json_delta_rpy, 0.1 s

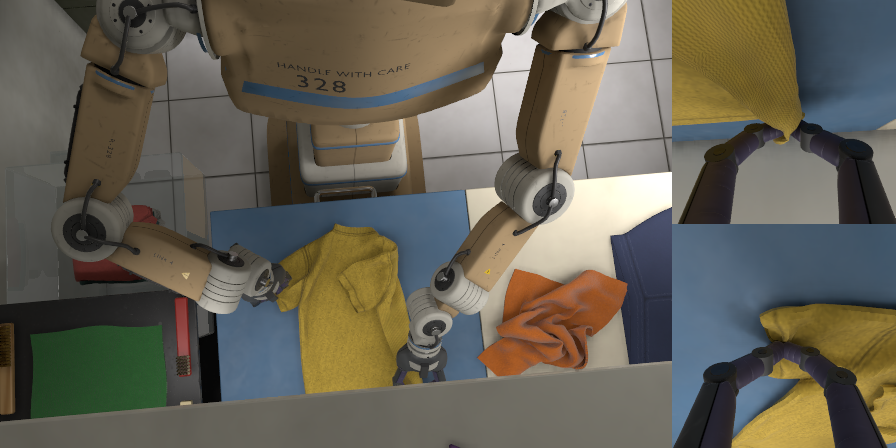R 380 -190 836, 15 10 -98, -53 85 1, 0, tips 0 -6 145, 0 4 145. L 603 73 848, 69 -6 -72, 9 100 0, 0, tips 0 10 144, 0 -6 142. Base. Camera 395 -70 1972, -12 1 -99, 8 100 0

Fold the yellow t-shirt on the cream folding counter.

{"left": {"position": {"x": 0.1, "y": -3.8, "z": 0.4}, "rotation": {"roll": 0.0, "pitch": -0.4, "yaw": -0.5}}}
